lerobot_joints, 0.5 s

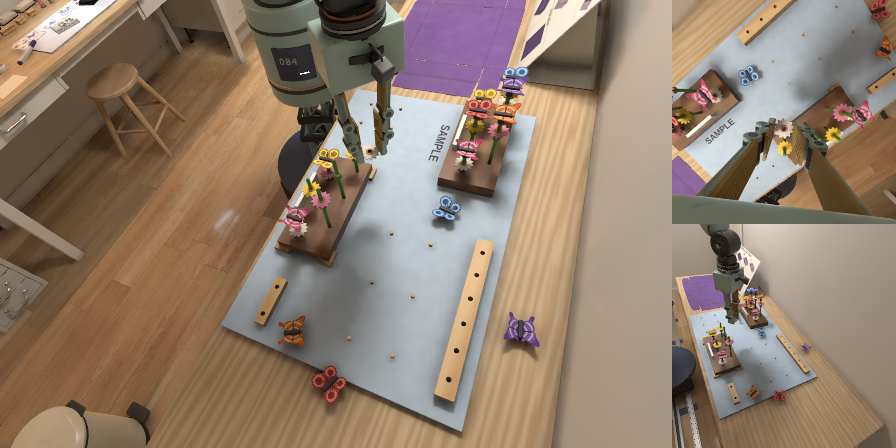R joints -22 33 113 1 34 -2, 674 264 1010, 1 1 -100, 40 -92 -1, 35. Torso joints 158. Base. Camera 1179 317 1531, -53 -17 -83, -7 99 -15
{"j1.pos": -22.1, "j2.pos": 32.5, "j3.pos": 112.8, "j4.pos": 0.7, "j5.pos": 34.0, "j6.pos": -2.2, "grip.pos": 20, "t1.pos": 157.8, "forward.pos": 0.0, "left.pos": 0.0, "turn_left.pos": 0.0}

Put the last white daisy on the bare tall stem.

{"j1.pos": -16.9, "j2.pos": 30.0, "j3.pos": 111.9, "j4.pos": -0.3, "j5.pos": 38.0, "j6.pos": -8.0, "grip.pos": 18, "t1.pos": 157.6, "forward.pos": 0.0, "left.pos": 0.0, "turn_left.pos": 0.0}
